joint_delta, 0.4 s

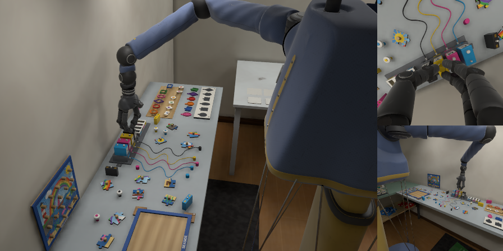R joints 90 47 -115 92 -63 1 74, 778 -350 936, 2 5 -100, 48 88 5, 4, tips 0 -13 176, 15 13 178, -15 14 178. Torso joints 874. Base. Camera 265 1012 1842, 14 -84 -53, -99 -17 1

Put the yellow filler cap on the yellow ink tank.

R491498499488507495490496t500506497i500496498m500496498 B500500500
